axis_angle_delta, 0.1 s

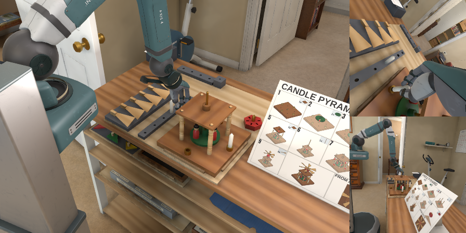R 467 -202 111, -16 -17 -97, 98 -16 -14, 6, tips 16 35 124, 24 56 125, 6 56 125. Base. Camera -418 -545 843, 72 30 -63, 38 -92 -1

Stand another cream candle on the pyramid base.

position: 0.0 0.0 -0.4; rotation: -0.09 -0.72 -0.69 0.7; gripper: 0.0; thumb: 0.0 1.1 -0.4; index: -0.1 -0.6 -0.2; middle: 0.0 -0.6 -0.3
base: 0.0 0.0 0.0
